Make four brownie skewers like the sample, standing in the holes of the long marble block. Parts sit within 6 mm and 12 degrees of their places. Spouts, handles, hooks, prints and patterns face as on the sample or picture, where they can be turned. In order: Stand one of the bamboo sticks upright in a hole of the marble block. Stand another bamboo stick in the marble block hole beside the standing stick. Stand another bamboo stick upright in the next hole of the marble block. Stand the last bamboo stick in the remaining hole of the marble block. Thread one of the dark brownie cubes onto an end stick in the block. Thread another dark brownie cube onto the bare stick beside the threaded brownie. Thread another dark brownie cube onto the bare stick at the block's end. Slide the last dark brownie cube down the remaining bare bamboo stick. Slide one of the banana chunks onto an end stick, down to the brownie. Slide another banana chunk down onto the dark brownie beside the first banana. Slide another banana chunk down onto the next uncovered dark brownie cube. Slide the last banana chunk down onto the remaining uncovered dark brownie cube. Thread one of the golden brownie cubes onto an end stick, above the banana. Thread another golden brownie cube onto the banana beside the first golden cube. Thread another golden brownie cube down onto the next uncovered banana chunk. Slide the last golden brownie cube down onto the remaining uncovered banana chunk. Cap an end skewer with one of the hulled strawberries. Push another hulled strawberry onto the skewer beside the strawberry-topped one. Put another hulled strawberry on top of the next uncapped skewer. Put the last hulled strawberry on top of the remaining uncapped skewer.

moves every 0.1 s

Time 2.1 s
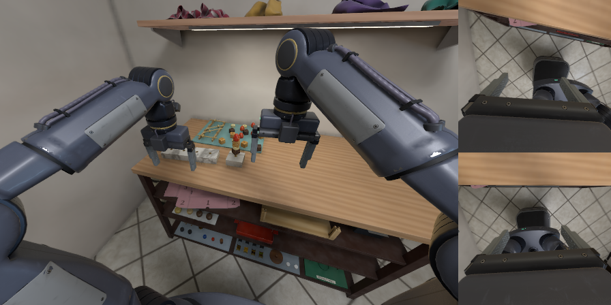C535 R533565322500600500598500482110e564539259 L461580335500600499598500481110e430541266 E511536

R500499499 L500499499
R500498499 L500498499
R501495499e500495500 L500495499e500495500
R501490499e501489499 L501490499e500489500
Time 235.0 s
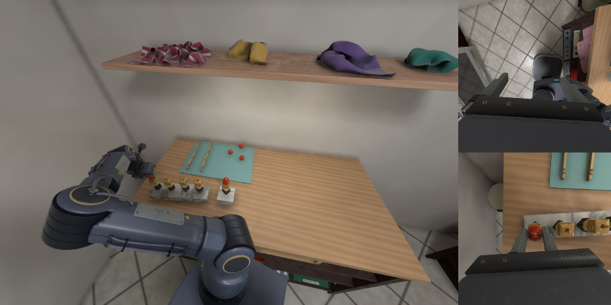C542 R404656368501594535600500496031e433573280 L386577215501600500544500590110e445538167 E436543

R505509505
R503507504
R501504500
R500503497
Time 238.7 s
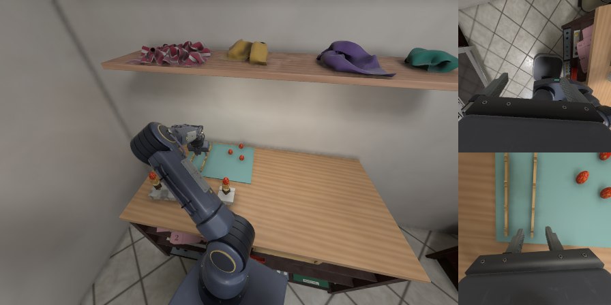C542 R463663415502594534600500495045e454568328 L386577214501600500544500590110e445538167 E436543

R541514533
R541514533
R541514533e522523534
R540514531e522525531
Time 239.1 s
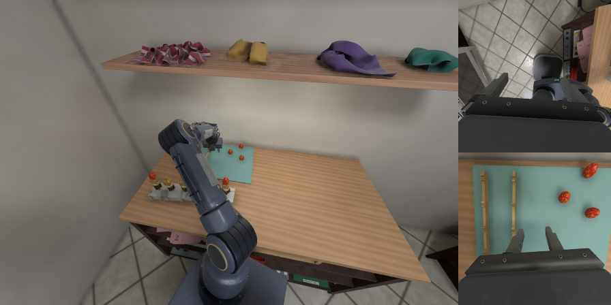C542 R481669429502594534600500494045e464576342 L386577214501600500544500590110e445538167 E436543

R540515531500501500500
R540515531
R539516531
R534515526
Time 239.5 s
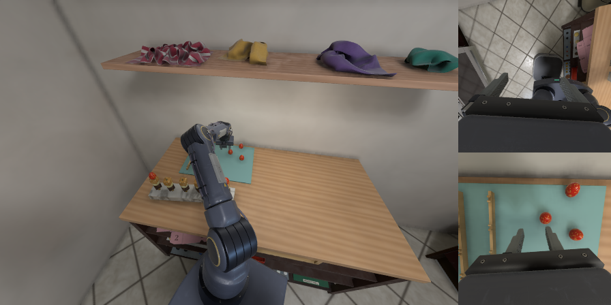C542 R498676443503594534600499493045e476588355 L386577214501600500544500590110e445538167 E436543

R524511519
R514505511
R505501503
hold
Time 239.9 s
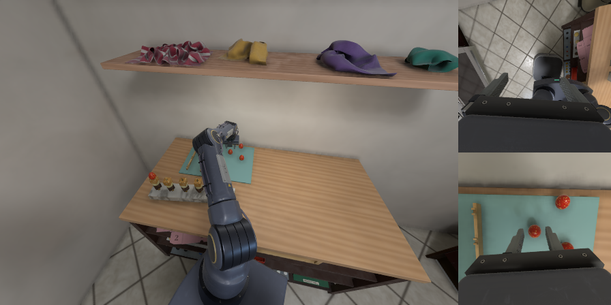C542 R504680449503594534600500493045e482595359 L386577214501600500544500590110e445538167 E436543

hold
hold
hold
R500498498
R499498498
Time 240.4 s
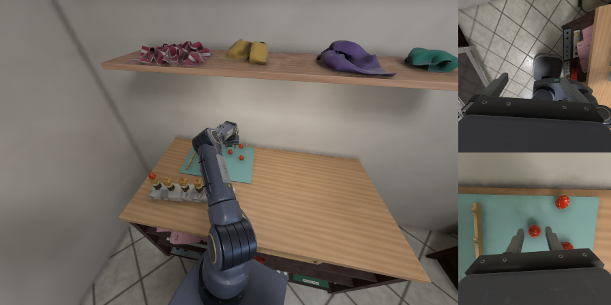C542 R504680449503594534600500493045e482595359 L386577214501600500544500590110e445538167 E436543

hold
hold
R500509498
R500520498
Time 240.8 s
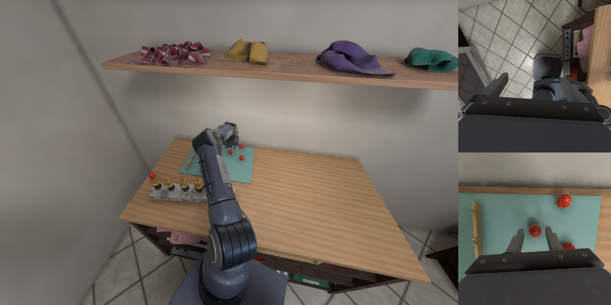C542 R504683448503594534600500493045e482595360 L386577215501600500544500590110e445538167 E436543

R501525498
R501521498
R500513498
hold
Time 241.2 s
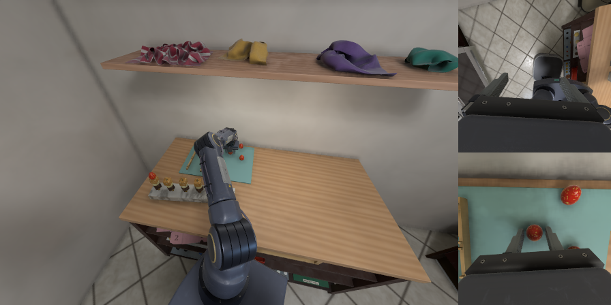C542 R504690448503594534600500493045e482600361 L386577214501600500544500590110e445538167 E436543

hold
R500498499500500501485
hold
hold
hold
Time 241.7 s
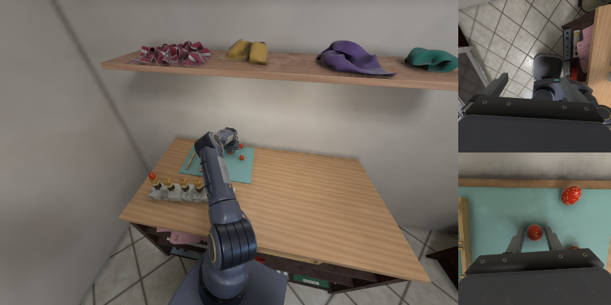C542 R504690448502594534600500493042e482600361 L386577214501600500544500590110e445538167 E436543

hold
hold
R501497498e496501499
R500486498
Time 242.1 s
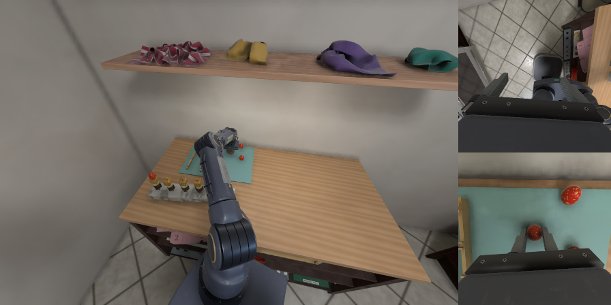C542 R504690448502594534600501493031e482600361 L386577214501600500544500590110e445538167 E436543

R496474495
R486468485
R476470473
R468476467
